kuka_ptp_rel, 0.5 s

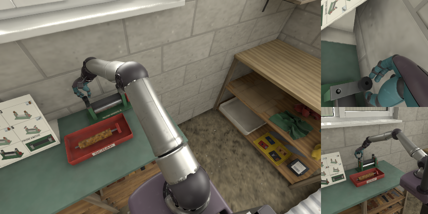R joints -3 64 17 48 16 43 -56, 749 210 160, 0 0 -100, 60 80 0, 28, tips 15 25 124, 24 68 126, 6 68 125, -10 40 66, -22 39 60. Torso joints 763. Base. Camera 11 118 803, 55 -30 -78, -47 -88 0

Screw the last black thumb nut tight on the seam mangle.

PTP_REL {A1 -11.24, A2 -7.52, A3 -17.15, A4 13.08, A5 0.50, A6 -15.87, A7 31.04}
GRIP(0.0)
SET_thumb({thumb_x 2.0, thumb_y 20.7, thumb_z -6.7})
SET_index({index_x -1.4, index_y -11.5, index_z -3.9})
SET_middle({middle_x -0.5, middle_y -9.8, middle_z -4.0})
SET_ring({ring_x 0.0, ring_y 0.0, ring_z -2.1})
SET_little({little_x 0.5, little_y 1.0, little_z -1.5})
SET_base({forward 0.0, left 0.2, turn_left 0.05})
